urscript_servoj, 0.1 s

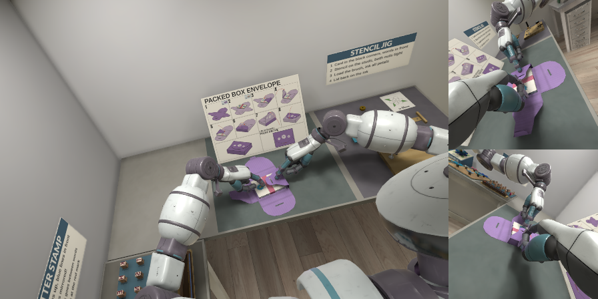R joints 90 38 -65 100 93 -56 -32, 700 19 24, -2 21 -98, 15 97 20, 0, tips 45 96 117, 40 136 150, 7 50 80. L joints 75 54 -42 103 91 -72 -41, 693 241 23, 0 -3 -100, -27 96 -3, 0, tips 44 -96 117, 40 -136 150, 8 -50 81. Torso joints 368. Base. Camera -7 311 991, 70 -4 -71, -26 -95 -20
servoj([1.5684, 0.6671, -1.1360, 1.7471, 1.6198, -0.9720, -0.5620]) # right
rq_move(255) # right
set_thumb([0.045, 0.096, 0.117]) # right
set_index([0.040, 0.136, 0.150]) # right
set_middle([0.007, 0.050, 0.080]) # right
servoj([1.3036, 0.9479, -0.7354, 1.7928, 1.5941, -1.2531, -0.7153]) # left
rq_move(255) # left
set_thumb([0.044, -0.096, 0.117]) # left
set_index([0.040, -0.136, 0.150]) # left
set_middle([0.008, -0.050, 0.081]) # left
set_torso([0.368])
set_base([0.000, 0.000, 0.0000])

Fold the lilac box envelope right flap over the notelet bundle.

servoj([1.6229, 0.6566, -1.1867, 1.7549, 1.5655, -1.0069, -0.4992]) # right
set_index([0.040, 0.135, 0.149]) # right
servoj([1.3090, 0.9456, -0.7420, 1.7938, 1.5815, -1.2593, -0.7091]) # left
set_index([0.039, -0.134, 0.151]) # left
set_middle([0.008, -0.050, 0.080]) # left
set_torso([0.367])
